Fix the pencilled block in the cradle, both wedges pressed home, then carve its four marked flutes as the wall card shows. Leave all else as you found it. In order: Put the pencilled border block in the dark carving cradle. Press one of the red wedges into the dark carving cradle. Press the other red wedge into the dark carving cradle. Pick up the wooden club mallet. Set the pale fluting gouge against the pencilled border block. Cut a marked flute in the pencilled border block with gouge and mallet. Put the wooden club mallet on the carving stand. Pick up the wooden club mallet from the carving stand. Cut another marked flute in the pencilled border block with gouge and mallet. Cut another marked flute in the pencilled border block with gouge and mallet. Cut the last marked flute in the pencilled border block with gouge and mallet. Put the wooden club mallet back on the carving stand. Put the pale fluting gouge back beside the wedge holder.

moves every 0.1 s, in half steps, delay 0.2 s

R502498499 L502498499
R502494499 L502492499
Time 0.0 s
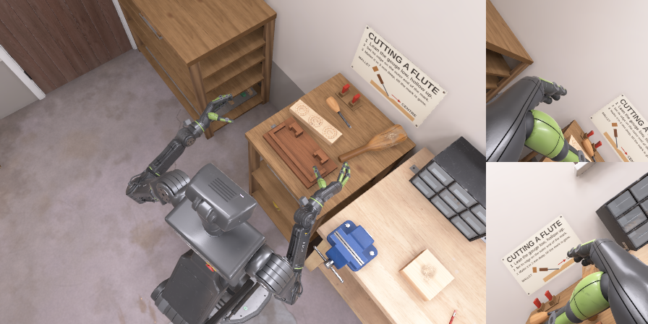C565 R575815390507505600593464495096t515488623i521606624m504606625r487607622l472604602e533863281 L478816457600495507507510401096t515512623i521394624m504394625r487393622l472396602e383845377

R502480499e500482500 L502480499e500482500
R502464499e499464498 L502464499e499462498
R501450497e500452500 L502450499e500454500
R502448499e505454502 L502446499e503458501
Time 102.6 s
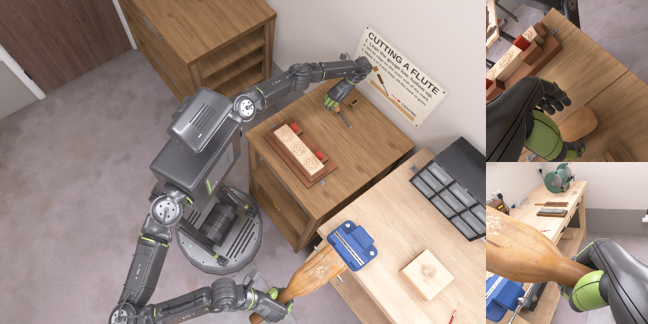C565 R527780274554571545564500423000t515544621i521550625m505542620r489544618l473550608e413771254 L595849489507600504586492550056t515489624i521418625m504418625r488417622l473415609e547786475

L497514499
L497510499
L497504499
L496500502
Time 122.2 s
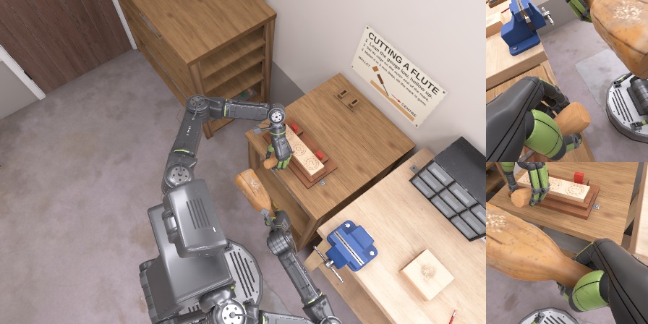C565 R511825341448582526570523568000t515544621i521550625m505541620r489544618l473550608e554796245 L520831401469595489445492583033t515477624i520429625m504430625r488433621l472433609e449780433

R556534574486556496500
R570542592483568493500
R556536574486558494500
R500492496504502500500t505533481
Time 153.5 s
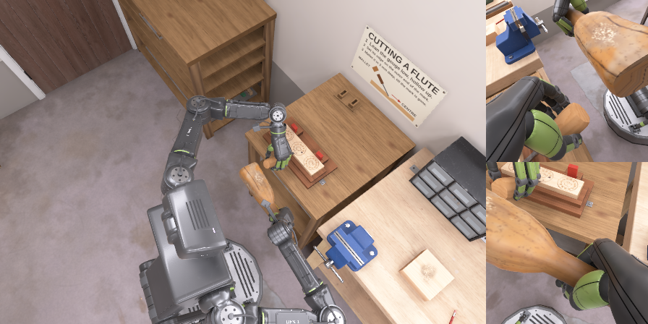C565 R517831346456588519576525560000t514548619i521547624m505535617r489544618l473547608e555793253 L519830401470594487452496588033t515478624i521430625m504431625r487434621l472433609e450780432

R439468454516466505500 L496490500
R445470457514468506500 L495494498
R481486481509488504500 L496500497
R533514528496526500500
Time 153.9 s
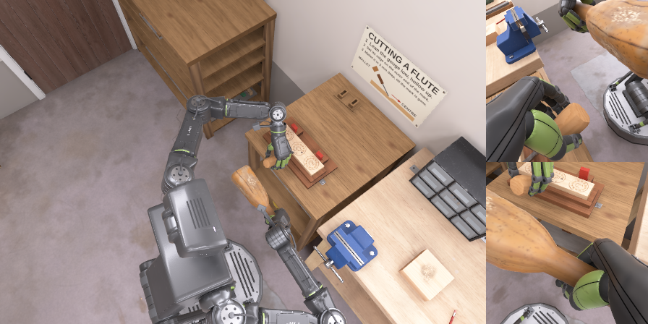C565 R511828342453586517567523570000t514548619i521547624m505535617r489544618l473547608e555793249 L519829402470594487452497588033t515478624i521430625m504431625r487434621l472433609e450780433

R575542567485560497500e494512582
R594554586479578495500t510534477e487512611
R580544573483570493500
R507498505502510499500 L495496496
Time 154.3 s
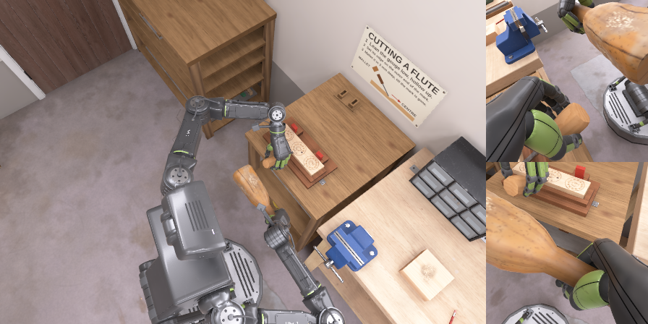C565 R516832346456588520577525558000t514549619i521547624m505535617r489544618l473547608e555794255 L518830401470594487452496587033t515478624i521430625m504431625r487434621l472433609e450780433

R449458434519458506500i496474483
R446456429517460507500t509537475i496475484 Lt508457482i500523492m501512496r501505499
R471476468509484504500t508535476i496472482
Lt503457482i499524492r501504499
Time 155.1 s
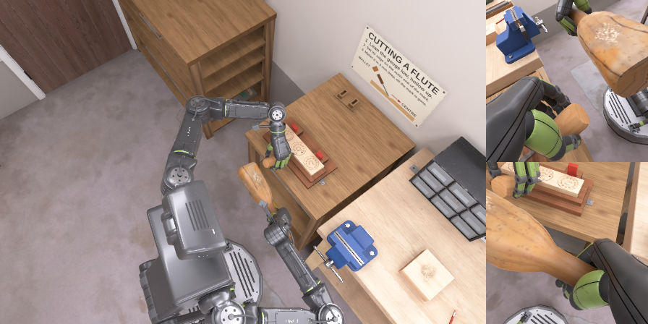C565 R515832346456588520577525559000t514549619i521546624m505535617r489544618l473547608e555795254 L519830402470594487452497587033t513478624i521430625m505431625r488433621l472433609e450780432

L496486497t503457482
L496490505
L495496507
L495502507
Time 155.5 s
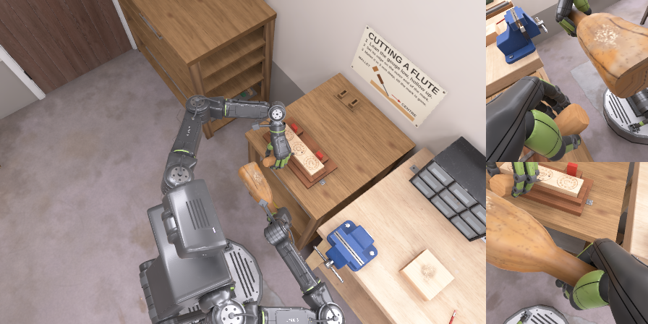C565 R515832346456588520577525558000t514549619i521546624m505535617r489544618l473547608e555795254 L518829402470595487452496588033t513478624i521430625m505431625r488432621l472433609e450780433

L496504502
hold
hold
L498498496
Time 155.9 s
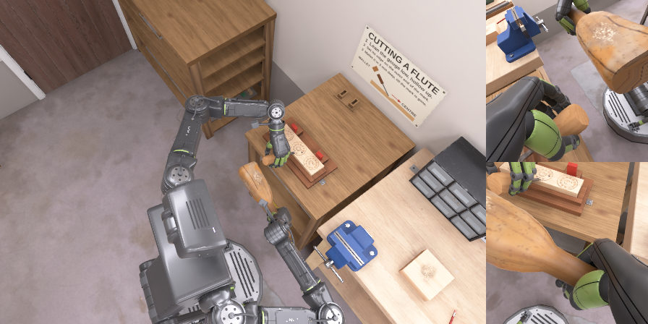C565 R515832346456588520577525558000t514549619i521546624m505535617r489544618l473547608e555795255 L518830404470594487452497588033t512478624i521430625m505430625r487432622l472433609e449780433

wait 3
Lt503457482
L499498498
hold
hold
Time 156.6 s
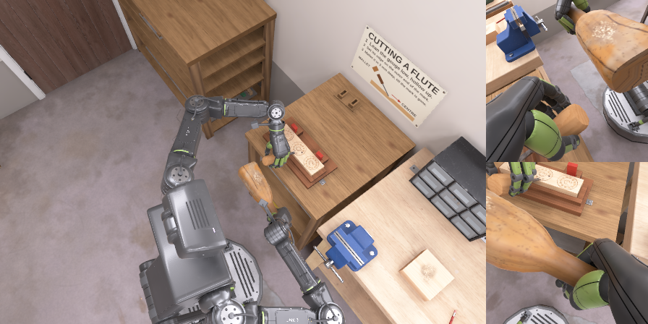C565 R515832346456588520577525558000t514549619i521546624m505535617r489544618l473547608e555795254 L518830404470595487452497588033t511478624i521430625m505430625r487432622l472433609e449780433

hold
L499492494501496502500
L498488492501494502500
L500490491500492500500
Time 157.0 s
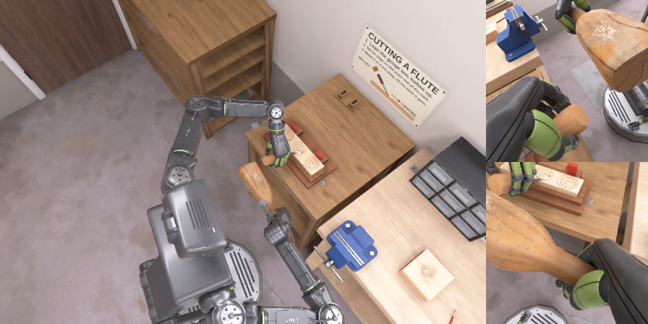C565 R515832346456588520577525558000t514549619i521546624m505535617r489544618l473547608e555795254 L518830404470594487451496587033t510478624i521430625m505430625r487431622l472433609e449780433

L500494491500490500500
L499496489500490500500
L499498489500492500500
L499502494500494500500
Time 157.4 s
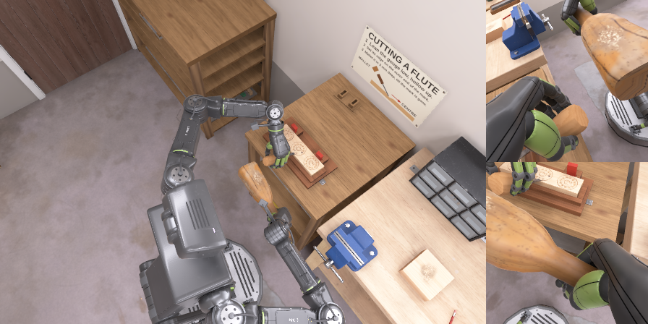C565 R515832346456588520577525558000t514549619i521546624m505535617r489544618l473547608e555795254 L518829402470594485446496584033t509478624i521430625m505430626r487430622l472433609e448780433

Rt509534477i496471482 L498506496
hold
hold
Lt507458483i499523492m500513495
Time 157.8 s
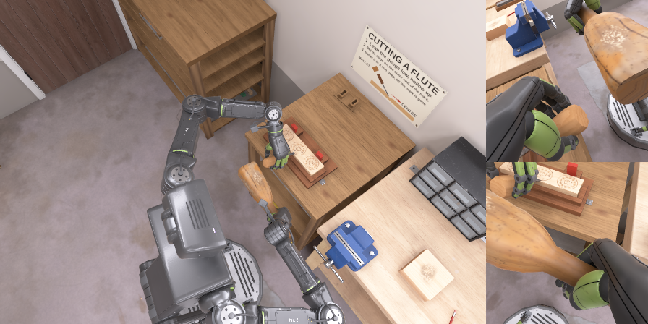C565 R515832346456588520577525558000t514549619i521547625m505535617r489544618l473547608e555795254 L518830402470594484443496582033t509478624i521430625m505430626r487430622l472433609e447780433

hold
Ri495469480
L499490498
L499484498
L498484496
hold
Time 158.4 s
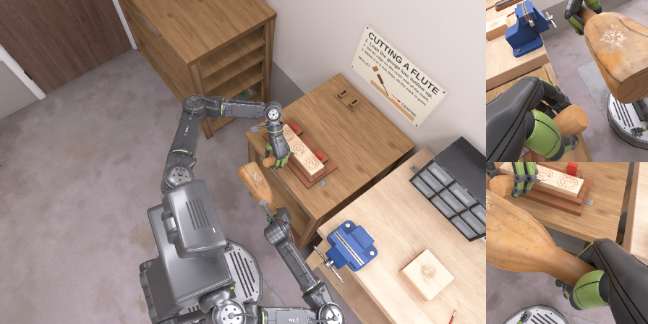C565 R515832346456588520577525558000t514549619i522547624m505535617r489544618l473547608e555795254 L518829402471594484443496582033t510478624i521430625m505430625r487430622l472433609e446780433

L498496496
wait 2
L497498499
L496498502
L498504501
L499510498
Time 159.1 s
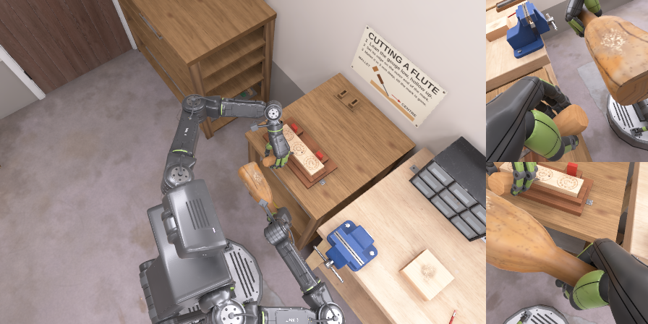C565 R515832346456588520577525558000t514549619i522546624m505535617r489544618l473547608e555795254 L518828402470594484443496582033t510478624i521430625m505430625r487430622l472433609e446779433

L502508495
L505502493
L509498488
L512496484e515496499
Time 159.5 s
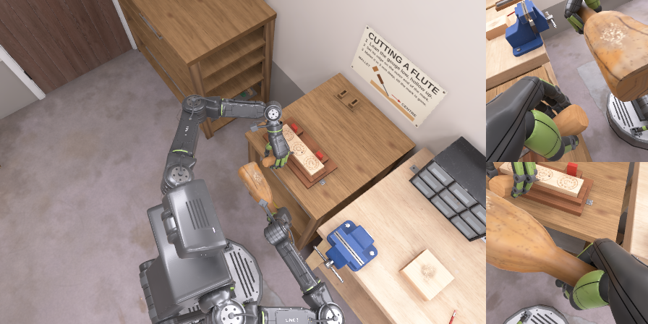C565 R515832346456588520577525558000t514549619i522546624m505535617r489544618l473547608e555795254 L518830402470594484443496582033t510478624i521430625m504430625r487431622l472433609e446780433

L507496487
hold
L498498496
hold
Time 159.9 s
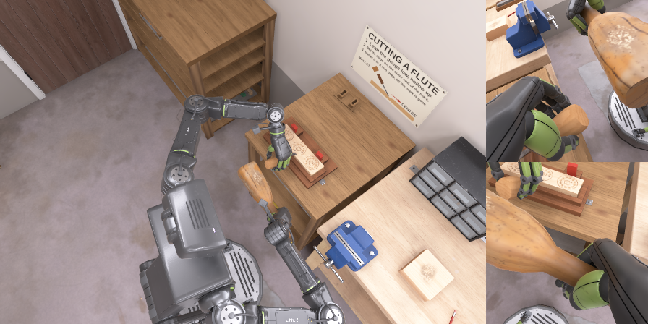C565 R515832346456588520577525558000t514549619i522546624m505535617r489544618l473547608e555794254 L520830400471594484443496582033t510478624i521430625m504430625r487431622l472433609e449780433

hold
Rt509533478 L494492501
L489488506
L487488509
L487494509
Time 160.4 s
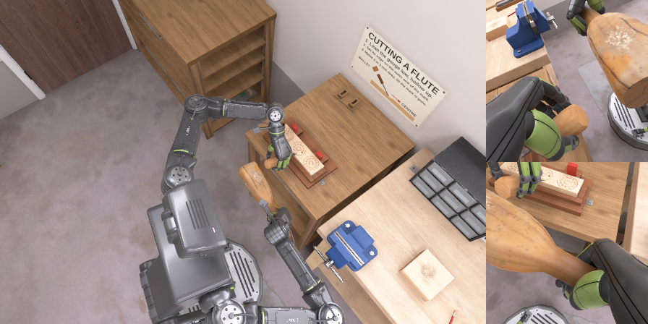C565 R515832346456588520577525558000t514549619i522546624m505535617r489544618l473547608e555795254 L519830401471594484443496582033t510478624i521430625m504430625r487431622l472433609e448780433

L491500505
L496502500
L498500496
hold
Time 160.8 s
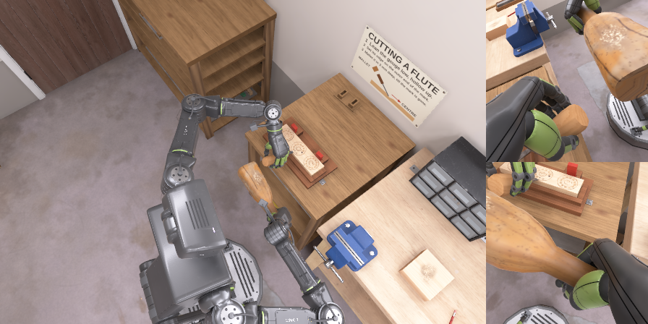C565 R515832346456588520577525558000t514549619i522546624m505535617r489544618l473547608e555794254 L517829403470594484443496582033t510478624i521430625m504430625r487431622l472433609e446779433

hold
hold
R471480472511482503500 L500492496
R448470451516468505500e500490450 L500490496
R455474458514474504500e500490462 L499494494
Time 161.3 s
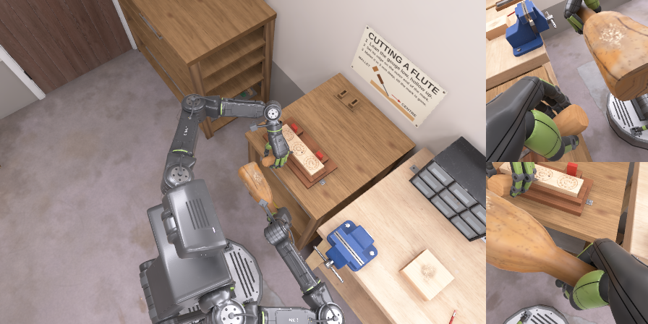C565 R515831346456588519576525559000t514549619i522546624m505535617r489544618l473547608e555794254 L517830403470594484443496582033t510478624i521430625m504430625r487431622l472433609e446779433

R490490485506494503500 L499502494
R536516528497528499500
R572540561487558498500
R586548576482572496500
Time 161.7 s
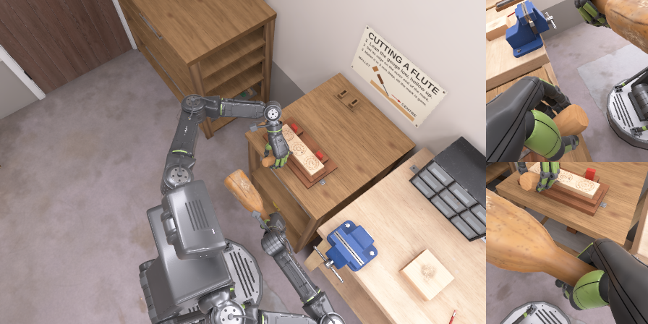C565 R509829340453586518569523569000t514549619i522546624m505535617r489544618l473546608e555793248 L517829402471594484443496582033t510478624i521430625m504430625r487431622l472433609e446779433

R574538565484562495500e486506592
R504496503503506501500i495470480
R449456439519458506500i496474482 Lt514456482r501507498
R435452426517454507500i496473481l501497499
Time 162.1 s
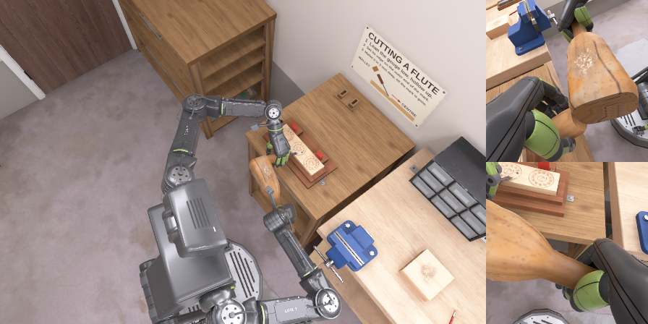C565 R522838355464590523589526537000t513547619i521543623m505534617r489544618l473549609e553797265 L519830404471595484442496582032t502479623i521434625m504430625r487429622l472433609e446779433

R453466455514470504500t509533479i495470480l500499500
R483484484508488502500 Lt509457482i499523492r500505499
Rl500501500
Lt506457482
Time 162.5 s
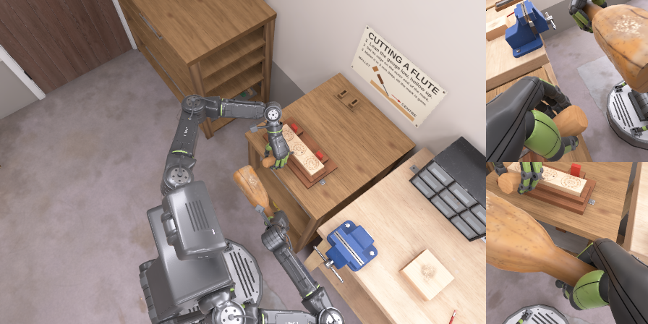C565 R512831342456587520575523563000t514549619i521546624m505535617r489544618l473546608e555795252 L517829401471594484443496582033t509478624i521431625m505430625r488431622l472433609e446779433

hold
hold
R499492494504500503500 Lt507458483r501506498
hold
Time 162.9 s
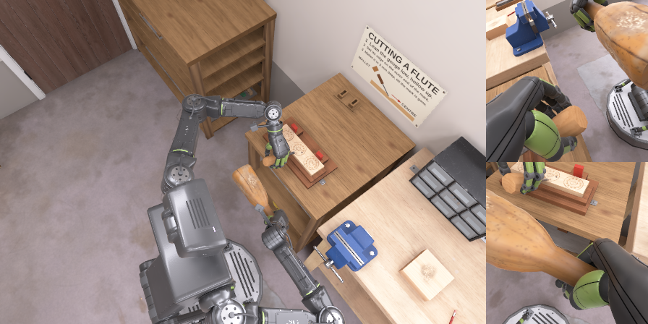C565 R512831343456587520574524563000t514549619i521546624m505535617r489544618l473547608e555795252 L518830402470594484443496582033t507478623i521431625m505430625r487430622l472433609e446779433

hold
Lt506458483
hold
L491494491
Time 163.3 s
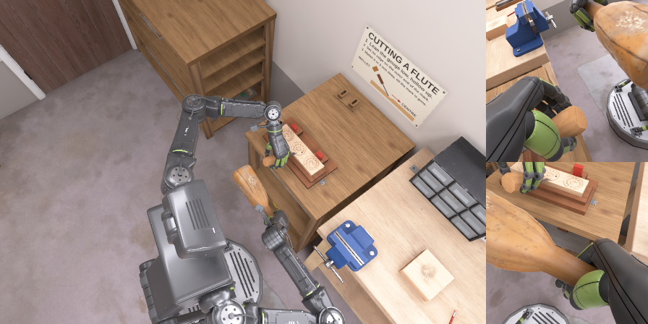C565 R512830343455587519574524563000t514549619i521546624m505535617r489544618l473547608e555795252 L518830402470594484443496582032t506478623i521431625m505430625r488429622l472433609e446779433

L480490484
L469498476
L463514474
L471528479
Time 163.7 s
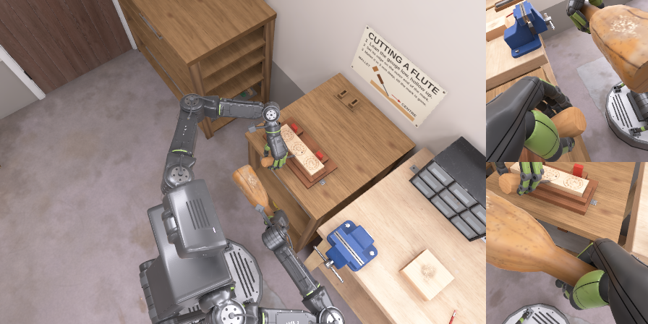C565 R512830343455587519574524563000t514549619i521546624m505535617r489544618l473547608e555795252 L515829400470594484443496582032t503477623i521432625m505430625r488428622l472433609e444779433

L488538491
L504534498
L511520503
L510506501
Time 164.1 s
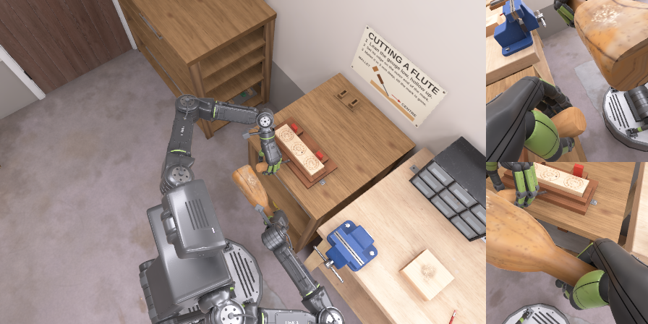C565 R512830343455587519574524563000t514549619i521546624m505535617r489544618l473547608e555795252 L510836398470594484443496582032t503477623i521432625m505429625r488428622l472433609e440780433

L509500495
L514500492t507459483i499522492r500506499
L519500492
R502496499 L516500496
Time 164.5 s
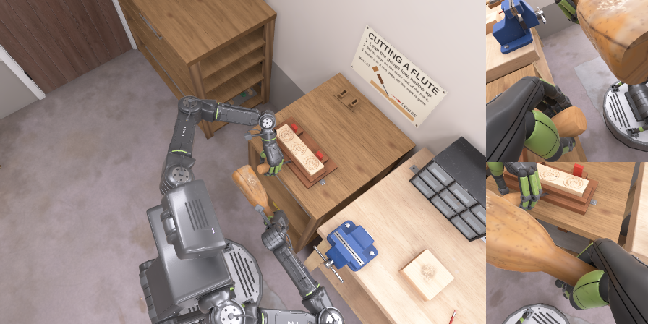C565 R512830343455587519574524563000t514549619i521546624m505535617r489544618l473547608e555795252 L512838397470594484443496582032t505478623i522432625m505430625r488428622l472433609e442782433

L511500499
hold
Lt502458483r501505499
Rt509532479i495469479
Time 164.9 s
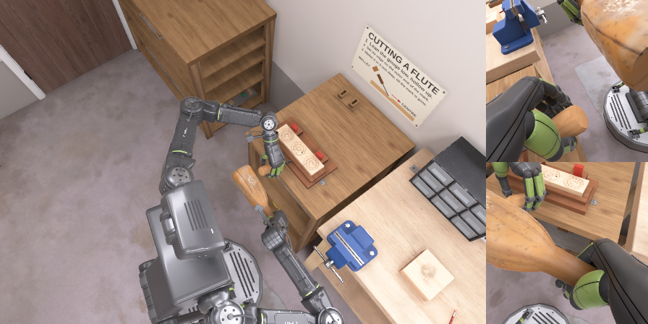C565 R512830343455587519574524563000t514549619i521546624m505535617r489544618l473547608e555795252 L514838396470594484443496582032t507478623i523432625m505430625r488429622l472433609e444782433

Lt500463486i497520493m500512496
Lt499467488i498518494m500511497r500504499
Lt498469490i498517495m500510497
Lt497471490i499516495m500509497r500503499
Lt498472491i498515495
Lt500474492i498514496
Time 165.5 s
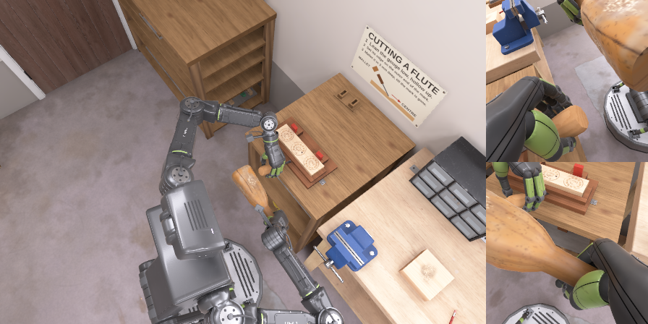C565 R512830343455587519574524563000t514549619i521546624m505535617r489544618l473547608e555795252 L514838396470594484443496582033t505478623i522431625m505430625r488430622l472433609e444782433

Lm500508498r500502500
L508500502t501477494i499513497m500507498
L509500504t502479495i499512497
L509500504t502481496i499511497m500506498
Lt502482496
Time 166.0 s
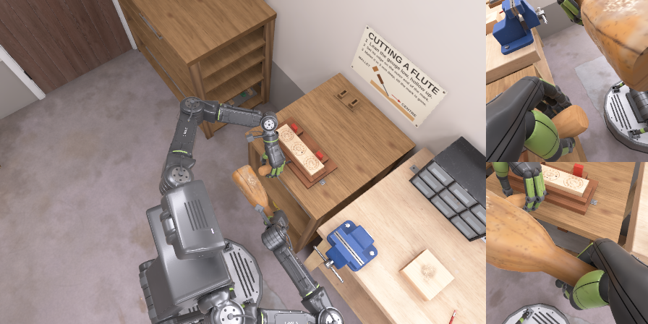C565 R512830343455587519574524563000t514549619i521546624m505535617r489544618l473547608e555795252 L514838396470594484443496582033t504478623i522431625m505430625r488429622l472433609e444782433

Li499510497
Lt501482496
hold
Lt501470491i499516495m500509497r500502500
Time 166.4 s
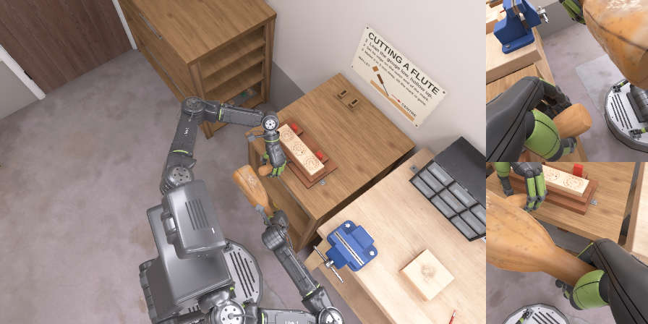C565 R512831343455587519574524563000t514549619i521546624m505535617r489544618l473547608e555795252 L515839396470594484443496582033t506479623i522431625m505430625r488430622l472433609e445783433

Lt505455481i498525491m500513495r500505499
L499496498t506452478i498527490m500514495
L492492493t506451477i498529489m499516494r501506499l500502500
L493476495500500500500
L500450500498498501500t511452478r501508498e502480504
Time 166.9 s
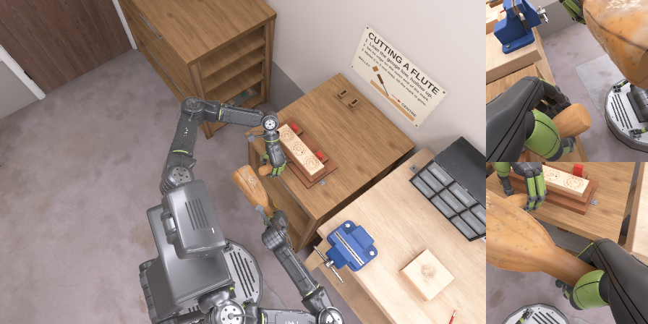C565 R512831343455587519574524563000t514549619i521546624m505535617r489544618l473547608e555795252 L515839397470594484443496582032t505477623i521431625m506430625r488431622l472433609e445782433

L510438510497496504500i504526490m501516494l499503500
L519448519497492506500
L523464522495490507500t519452479
L523482522495492507500t520452479i503524490l500501500
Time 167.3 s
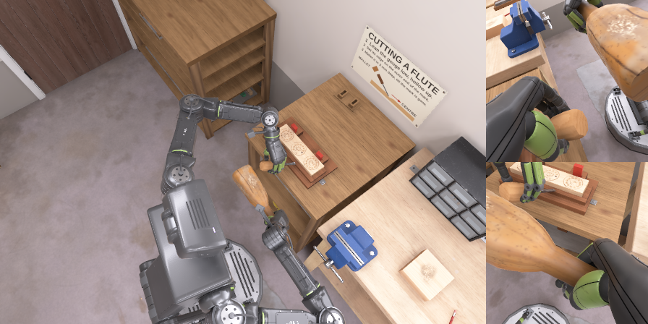C565 R512831343455587519574524563000t514549619i521546624m505535617r489544618l473547608e555795252 L515831397469594483441496581029t495477621i516435624m504431625r488428623l472434609e444779433

L515490515497494504500
L506494506
L499496498t519451478r499509497
L498498496500500500500
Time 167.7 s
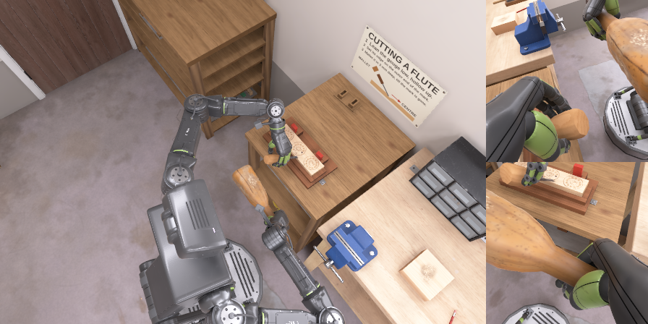C565 R512831343455587519574524563000t514549619i521546624m505535617r489544618l473547608e555795252 L520826402466591477437496577029t497477622i519435624m506431625r489428623l471434610e449779433

hold
Lt519451477r500508498
L500496496502496499500
L500498496503490501500
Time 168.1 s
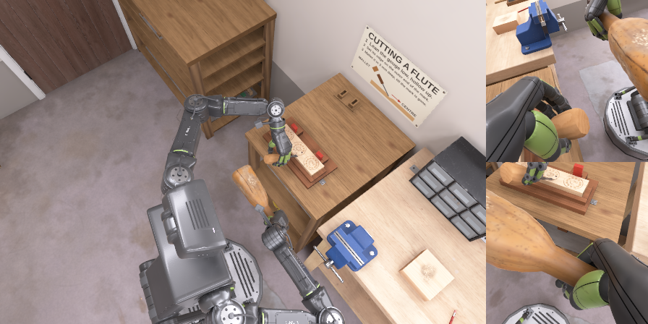C565 R512831343455587519574524563000t514549619i521546624m505535617r489544618l473547608e555795252 L520826402466591477436496577030t498477622i519435624m506431625r488429622l471435610e449779433

L497498495504484503500t519451477l501500500
L499498494504478503500
L499498494504478503500
L499500494504482503500
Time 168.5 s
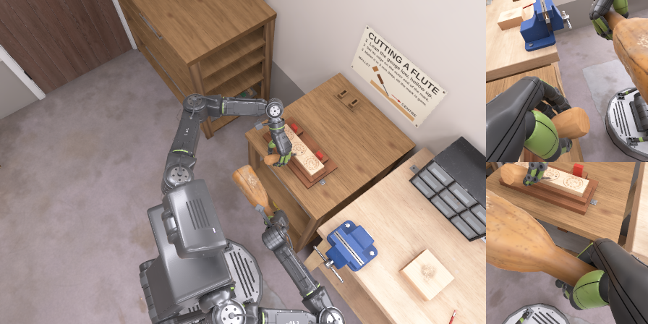C565 R512831343455587519574524563000t514549619i521546624m505535617r489544618l473547608e555795252 L520826402467591476432494573030t500477622i519434624m506431625r488429622l471435610e447779433

Rt509532480i495468478 L500498496503488501500
hold
L498496496500498500500
hold
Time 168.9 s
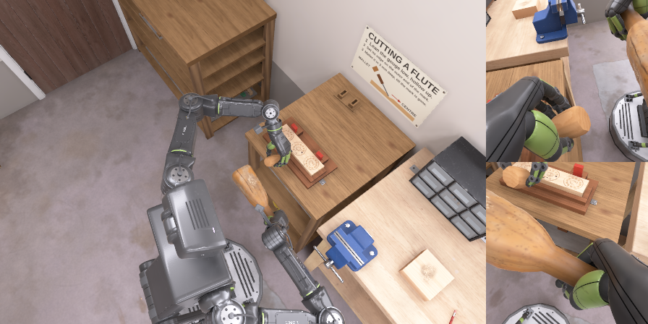C565 R512831343455587519574524563000t514549619i521546624m505535617r489544618l473547608e555795252 L520827401468591474423491563031t502478623i519433624m506431625r488430622l472435610e444778434

hold
L499498498500502500500
L497498499500504500500
L497498499499506498500
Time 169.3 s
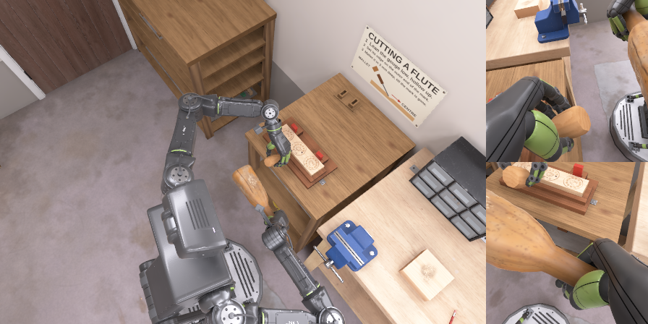C565 R512831343455587519574524563000t514549619i521546624m505535617r489544618l473547608e555795252 L520827401469591473422491562031t502478623i519433624m506431625r488430622l472435610e443778434

L497496499496508497500
L498496501496508497500
L498498501497508499500
L497498499499506498500
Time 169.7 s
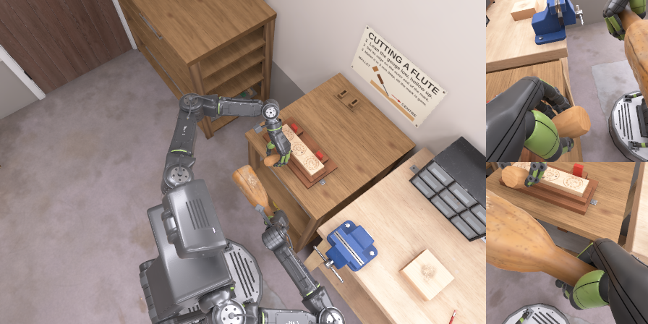C565 R512831343455587519574524563000t514549619i521546624m505535618r489544618l473547608e555795252 L520827402468591473425493565031t502478623i519433624m506431625r488430622l472435610e444778433

L499498498499504498500
hold
L498496496500502500500
L498496496
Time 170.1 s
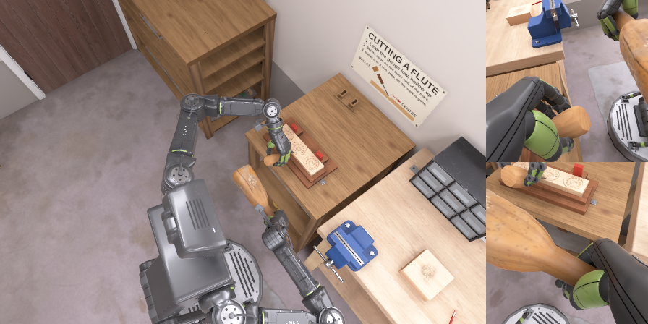C565 R512831343455587519574524563000t514549619i521546624m505535617r489544618l473547608e555795252 L520827402468591473428495569031t502478623i519433624m506431625r488430622l472435610e445779433

hold
R495492496
R483474486504496507500 L498500496
R472456477503492510500 L498504496
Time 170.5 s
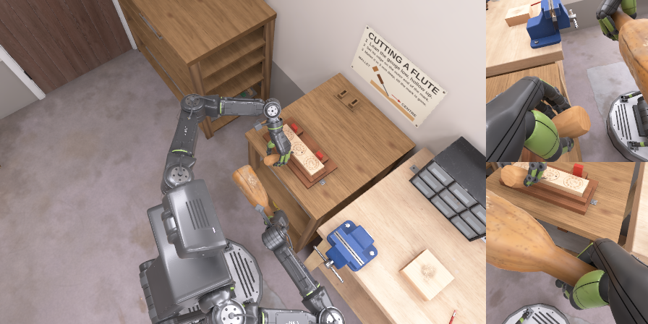C565 R512831343455587519574524563000t514549619i521546624m505535618r489544618l473547608e555795252 L520827402468591473428495569031t502478623i519433624m506431625r488430622l472435610e445779433

R467446472501490511500 L498504496
R469450471501492511500e506470499 L498504496
R479468482e504478500 Le505496497
R493486492e499494498
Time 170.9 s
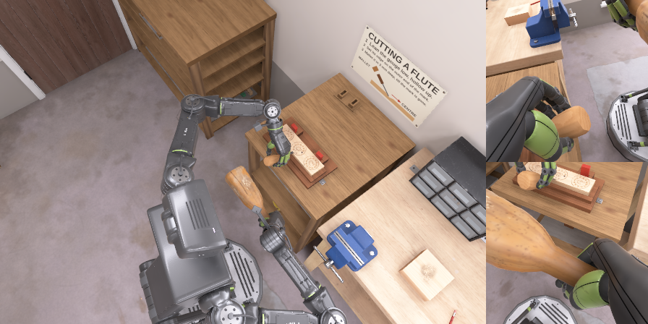C565 R506823338450585515569529566000t514549619i521546624m505535618r489544618l473547608e556791251 L520828402468591473428495569031t502478623i519433625m506431625r488430622l472435610e445779433

R499494498504498503500e496502497
R501496497e495504496
Re498502496 L501496497
hold
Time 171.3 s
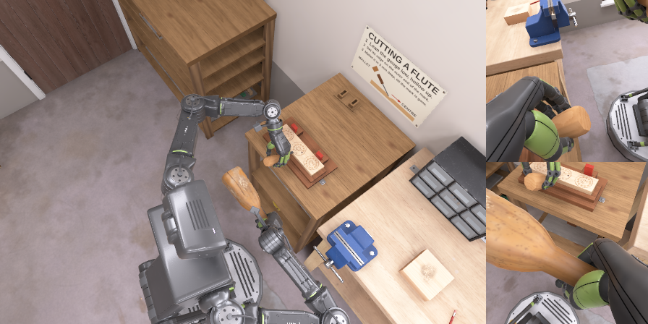C565 R504820337449585514568530567000t514549619i521546624m505535618r489544618l473547608e557789252 L520829402468591473428495569031t502478623i519433625m506431625r488430622l472435610e445779433

hold
R497500495505500502500 L498496496
R506510499506504499500
R552534533498522496500
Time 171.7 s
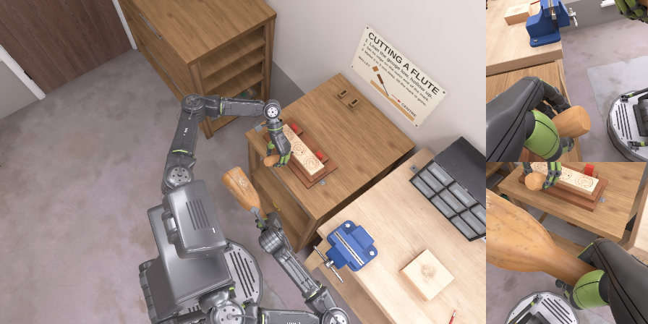C565 R504820337449585514568530567000t514549619i521546624m505535618r489544618l473547608e557789252 L520829402468591473428495569031t502478623i519433625m506431625r488430622l472435610e446779433

R602558572490544494500
R632572593486556494500e489514567
R613564580488548495500t510531481i495467477
R515502508503508501500
